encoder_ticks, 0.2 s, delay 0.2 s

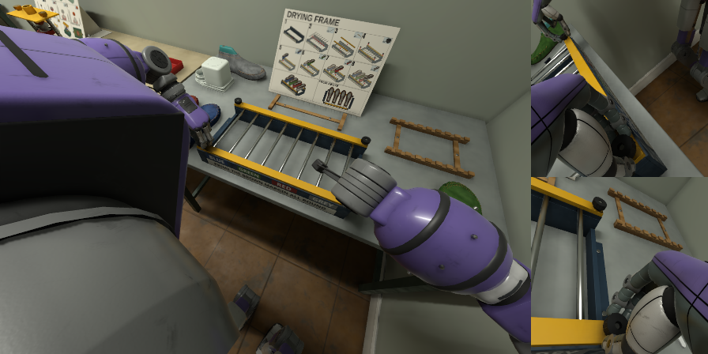R joints 77 18 -84 113 21 -104 97, 434 17 90, 0 1 -100, 97 -24 0, 19, tips 15 28 124, 24 62 126, 6 62 126, -10 43 55. L joints -7 81 11 82 122 -78 -105, 314 475 90, 0 0 -100, -10 99 0, 19, tips 14 -30 124, 24 -65 125, 7 -63 125, -10 -43 56. Torso joints 467. Base. Head 40 57. Camera 124 45 541, 41 35 -84, 65 -76 0
2926,2254,1094,3329,2282,864,3154,19,15,28,124,24,62,126,6,62,126,-10,43,55,1967,2967,2173,2977,3437,1163,849,19,14,-30,124,24,-65,125,7,-63,125,-10,-43,56,467,0,0,2048,2505,2700

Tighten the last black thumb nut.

2926,2250,1093,3330,2282,857,3154,4,17,36,122,23,57,124,6,57,124,-10,42,56,1954,2964,2188,2978,3434,1160,851,5,15,-37,122,24,-62,125,6,-59,124,-10,-43,56,467,0,0,2048,2505,2700
